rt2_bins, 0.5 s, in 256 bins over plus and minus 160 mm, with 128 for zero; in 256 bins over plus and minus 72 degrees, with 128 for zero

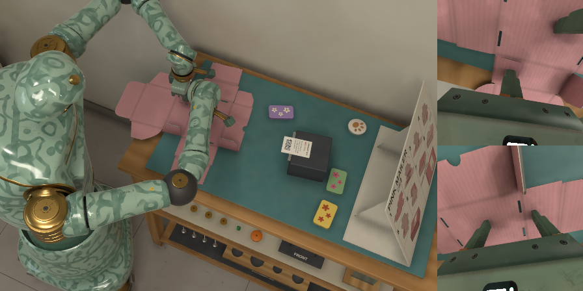R 524 78 27, 0 0 -100, -42 -91 0, 88. L 479 217 32, 2 0 -100, -42 -91 0, 0. Base. Camera 437 -708 1358, 8 48 -87, 99 -14 1

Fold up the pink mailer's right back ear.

0 128 128 128 128 128 128 51 153 158 175 128 128 128 254 128 128 128
